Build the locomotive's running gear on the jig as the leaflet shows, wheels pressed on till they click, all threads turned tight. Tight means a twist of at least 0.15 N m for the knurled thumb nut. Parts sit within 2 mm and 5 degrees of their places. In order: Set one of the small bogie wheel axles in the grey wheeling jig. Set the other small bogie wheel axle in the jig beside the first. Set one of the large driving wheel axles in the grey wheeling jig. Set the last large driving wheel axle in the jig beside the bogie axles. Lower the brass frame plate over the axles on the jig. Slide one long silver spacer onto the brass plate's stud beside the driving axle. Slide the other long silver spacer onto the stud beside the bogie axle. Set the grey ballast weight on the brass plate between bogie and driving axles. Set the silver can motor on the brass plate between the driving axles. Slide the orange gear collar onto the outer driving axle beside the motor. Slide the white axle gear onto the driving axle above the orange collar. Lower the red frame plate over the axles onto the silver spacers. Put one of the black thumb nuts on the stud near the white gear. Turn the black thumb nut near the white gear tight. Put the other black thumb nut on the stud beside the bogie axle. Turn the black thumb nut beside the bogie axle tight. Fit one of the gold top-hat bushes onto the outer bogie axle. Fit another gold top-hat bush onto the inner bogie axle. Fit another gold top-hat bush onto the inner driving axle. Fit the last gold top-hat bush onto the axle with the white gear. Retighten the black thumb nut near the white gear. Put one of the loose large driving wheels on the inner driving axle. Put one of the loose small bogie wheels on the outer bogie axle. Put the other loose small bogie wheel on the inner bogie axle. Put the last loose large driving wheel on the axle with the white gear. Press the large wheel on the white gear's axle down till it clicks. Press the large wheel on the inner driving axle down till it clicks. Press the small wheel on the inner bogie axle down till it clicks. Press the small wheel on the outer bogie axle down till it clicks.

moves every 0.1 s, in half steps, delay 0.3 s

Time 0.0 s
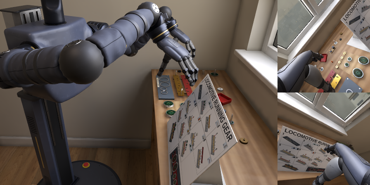C529 R538579426500600500590500457096t515488623i521606624m504606625r487607622l472604602e475543367 L558598530500600500409500542096t515512623i521394624m504394625r487393622l472396602e492604577

hold
Lm500502500
Li498500500m500519499r500511501l500502501
Li496500500m500544485r500542494l502524507
Li495500500m502554462r502563467l506554496
Lm502539457r503549448l507560467
Li498500500m502516471l505536455
Ll501509467
Lm500501494l500499485
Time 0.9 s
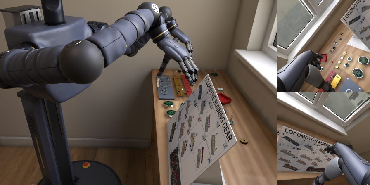C529 R538579426500600500591500457096t515488623i521606624m504606625r487607622l472604602e475543367 L558598530500600500409500542075t515512623i516395624m505449598r489452600l476440604e492604577

Lt500499500i500501500m500500495r500499495
L509502495t500491501i500509501l500499497
L522508488500498500500t500486501i500512501
L542516476t500485501i500515501
L565524464500496500500t500487500i500514500
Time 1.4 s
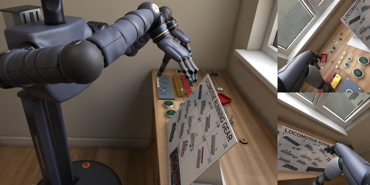C529 R538579426500600500591500457096t515488623i521606624m504606625r487607622l472604602e475543367 L558598529500600500409500542069t515511623i515396624m506457575r490460568l479461560e492604577

L579528455500494500500t500487500i500513500
L584532453t500487500i500512500e551468482
L586532453499494497500t500488500i500512500e558498459
L590532450499494497500t500490500i500512500e564522438
L589532448499494497500t500491500i500507500
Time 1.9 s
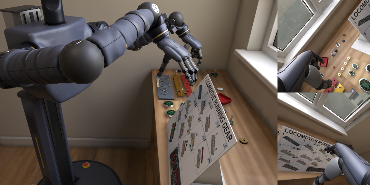C529 R538579426500600500590500457096t515488623i521606624m504606625r487607622l472604602e476543367 L573604521499600500408499539036t515488624i515419625m506457574r490460566l478461559e499596577

L587534447499494497500t500492500i500505500
L582536443t500497500i500503500
L577538439501496498500i500501500
L568544435501494498500t501488497i501513497m500500499r500500498l501500499
L559550429499494497500t500499500i500501500m500500501r499500500l501500500
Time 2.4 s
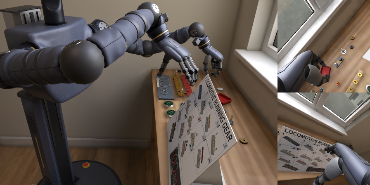C529 R538579426500600500590500457096t515488623i521606624m504606625r487607622l472604602e476543367 L597613508499600500406499534014t515474625i516433625m506457574r490460566l478461559e515599561

L545556423499494497500t501489497i501510497m500500499r500500499l500500499
L529560419501494498500t499504501i499495501m500500501r500500501l500500501
L518564419501496498500
L514562424501496498500
L509556441500496500500
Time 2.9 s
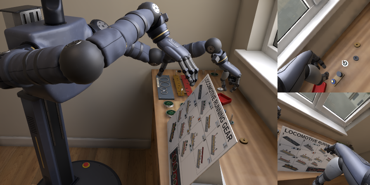C529 R538579426500600500590500457096t515488623i521606624m504606625r487607622l472604602e475543367 L613627489499600500405499530001t516465623i516442624m506457574r490460565l479461559e526604540

L504544465498496499500
L502526486t500501500
L500510496
hold
hold
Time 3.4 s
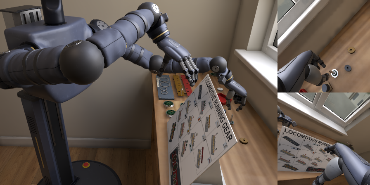C529 R538579426500600500590500457096t515488623i521606624m504606625r487607622l472604602e475543367 L616641474499600500404500526010t515471624i515436625m506457575r490460566l479461560e527608526

L498512499
L498526499
L500544500
L500554500
L498550499
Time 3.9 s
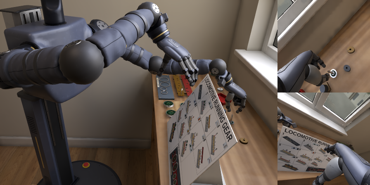C529 R538579426500600500591500457096t515488623i521606624m504606625r487607622l472604602e476543367 L616643474500600500404500526010t515472624i515436625m506457575r490460566l479461560e527609525

L500534500
L500516500
hold
hold
hold
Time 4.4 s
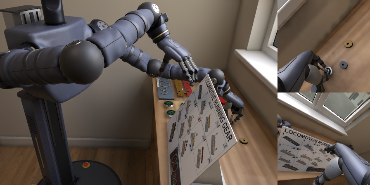C529 R538579426500600500590500457096t515488623i521606624m504606625r487607622l472604602e475543367 L616655474500600500404500526010t515472624i515436625m506457575r490460566l479461560e525613524

Lt500495500i500504500
hold
Li500504500
Lt500496500i500504500
Lt500496500i500504500
Lt500496500i500504500
Lt500496500i500505500
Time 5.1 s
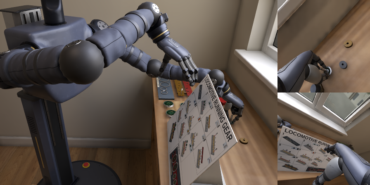C529 R538579426500600500590500457096t515488623i521606624m504606625r487607622l472604602e475543367 L616655474500600500404500526004t515467624i515439625m506457575r490460566l479461560e525613524

Lt500499500i500502500
Lt501496498i501504498m500500499r500500499l500500499
Lt501492497i501508497m500500497r500500497l500500497
Lt501490497i501509497l501500497
Lm500500497r500500497
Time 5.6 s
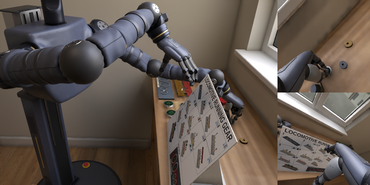C529 R538579426500600500591500457096t515488623i521606624m504606625r487607622l472604602e475543367 L616655474500600500404500526000t515464625i516443626m506457575r490460566l479461560e525613524

Lm500500497r500500497l501499498
Li502509497m500500497l501500498
Lm500500497r500500497l500500498
L500494500
L500482500m500500497r500499497l500500498
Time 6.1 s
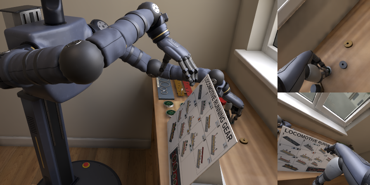C529 R538579426500600500591500457096t515488623i521606624m504606625r487607622l472604602e475543367 L616655474500600500404500526000t515462624i516444625m506457570r490460562l479460556e525613524

L500464500
L500444500m500500497r500499498l500499498
L494424500
L486406498
L472400499502500501500t502491497m500499498r499499499l500499499
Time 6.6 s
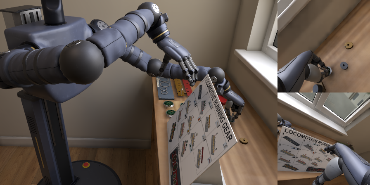C529 R538579426500600500591500457096t515488623i521606624m504606625r487607622l472604602e475543367 L616651474500600500404500526000t515462624i517444626m506456566r490460558l479460553e525612524

L459400500e509474525
L440418504
L422440511r500498499
L410478519
L408522525
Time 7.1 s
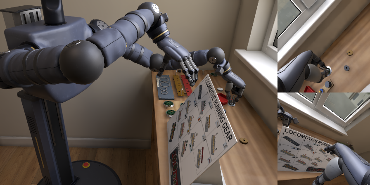C529 R538579426500600500591500457096t515488623i521606624m504606625r487607622l472604602e475543367 L610627474500600500403500526000t515462624i517444626m506456563r490458557l478459551e528606528

L415552528
L424566527
L436560524
L455544516
L475524509
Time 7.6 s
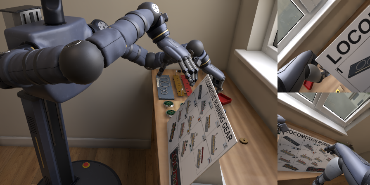C529 R538579426500600500591500457096t515488623i521606624m504606625r487607622l472604602e475543367 L587624479501600500403501526000t515462624i517444626m506455563r490457556l478458551e520611543

L490510503
hold
hold
L500500500
B500500505
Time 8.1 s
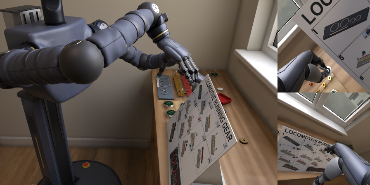C529 R538579426500600500590500457096t515488623i521606624m504606625r487607622l472604602e475543367 L577634483500600500403500526000t515462624i517444626m506455563r490457556l478458551e511615552

B500500519
L499500502 B500500537
R500500504 B500500548
L499500506 B500500545
B500500531
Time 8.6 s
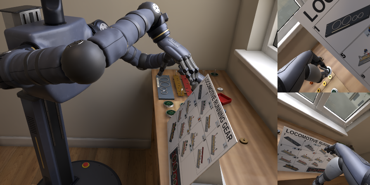C529 R538579429500600500591500459096t515488623i521606624m504606625r487607622l472604602e478543368 L577634486500600501403500524000t515462624i517444626m506455563r490457556l478458551e509615553

hold
L501498491t503491497
hold
hold
R499500502
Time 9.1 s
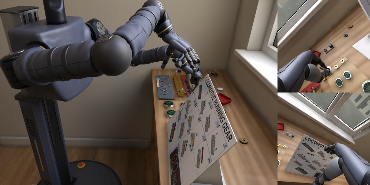C529 R543579446500600500596500472096t515488623i521606624m504606625r487607622l472604602e490543377 L573635508500600500401500511000t515462624i517444626m506455563r490457556l478458551e497615565

hold
hold
L488500512500502500500
L474500529
L455502552498504499500
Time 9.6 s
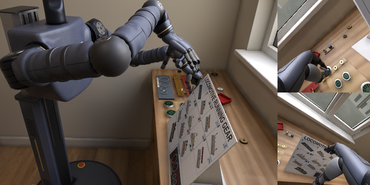C529 R542579445500600500596500471096t515488623i521606624m504606625r487607622l472604602e490543376 L573635506500600500401500512000t516462624i517444626m506455563r490457556l478458551e498615564

L440504569498508499500
L439502571498508499500
L442502566500506500500e426430581
L446504559500506500500e425434567
L449506554500508500500e417482537
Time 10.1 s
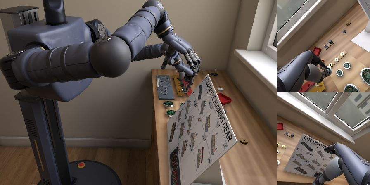C529 R543579445500600500596500471096t515488623i521606624m504606625r487607622l472604602e490543376 L564635516500600500401500515000t516462624i517444626m506455563r490457556l478458551e487611577

L450512556500506500500e408530510
L450526561500506500500e402540500
L451546559500506500500e401532494
L462554545500506500500
L482550522500504500500
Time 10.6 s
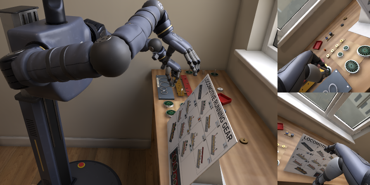C529 R542579444500600500596500471096t515488623i521606624m504606625r487607622l472604602e490543376 L550637533502600499402502522000t516462624i517444626m506455563r490457556l478458551e465604590

L497534505
L501516498
hold
hold
L500498500501502498500
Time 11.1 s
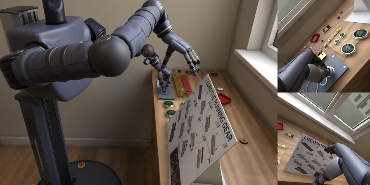C529 R542579445500600500596500471096t515488623i521606624m504606625r487607622l472604602e490543376 L542648542502600498403502526000t516462624i517444626m506455563r490457556l478458551e448609588

hold
L500500500500500500500
L500502500
L500506500500500496500t501492497
L497508501500500493500
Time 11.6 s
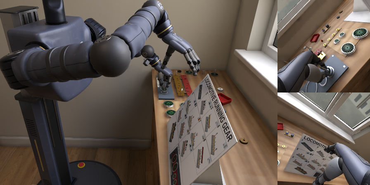C529 R542579445500600500596500471096t515488623i521606624m504606625r487607622l472604602e490543376 L542649542503600499404503527000t516462624i517444626m506455563r490457556l478458551e448609588

L497510501499500495500
L500508500
hold
hold
hold
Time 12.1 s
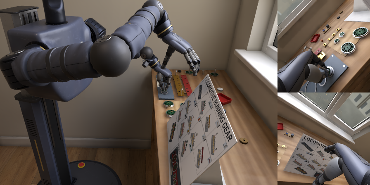C529 R542579445500600500596500471096t515488623i521606624m504606625r487607622l472604602e490543376 L542650542506600498404506527000t516463624i517445626m506455563r490457556l478458551e445611587

hold
L498500499501500498500
hold
L498502499499500497500
L500506500
L500508500
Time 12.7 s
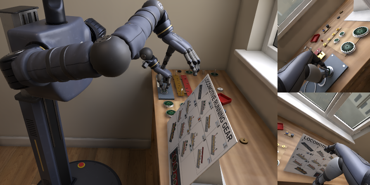C529 R542579445500600500596500471096t515488623i521606624m504606625r487607622l472604602e490543376 L542651542507600498404507527000t516463624i517445626m506455563r490457556l478458551e445612587

L500506500
hold
hold
L498498499
L498496499
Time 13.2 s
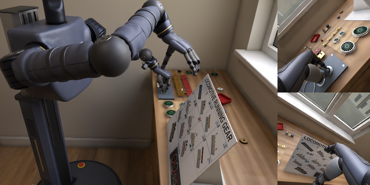C529 R542579445500600500596500471096t515488623i521606624m504606625r487607622l472604602e490543376 L542652542508600498404508526000t516462624i517444626m506455563r490457556l478458551e444612586

hold
L500498500
hold
hold
L500496500
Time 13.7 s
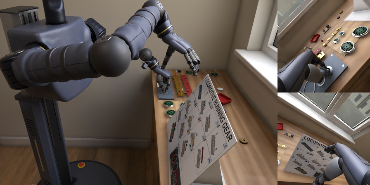C529 R542579444500600500596500471096t515488623i521606624m504606625r487607622l472604602e490543376 L542652542508600498404508527000t516462624i517444626m506455563r490457556l478458551e444612586

hold
L500496500
L500498500
hold
hold
